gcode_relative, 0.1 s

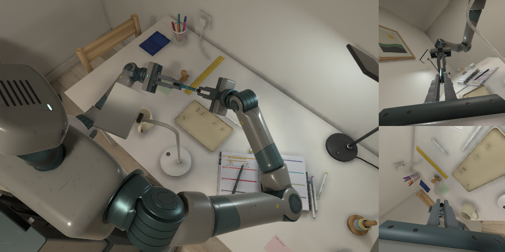R 577 -73 240, 24 71 -66, -83 -20 -52, 12. L 569 34 211, 7 -96 26, -86 -19 -48, 12. Base. Camera 61 -329 1120, 37 22 -90, 53 -85 1

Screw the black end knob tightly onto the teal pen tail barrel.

T1 G91 G1 X0.0 Y0.0 Z0.0 A0.0 B0.0 C0.0 S26.3
T2 G91 G1 X0.4 Y-0.3 Z0.0 A0.4 B-5.9 C1.7 S0.0
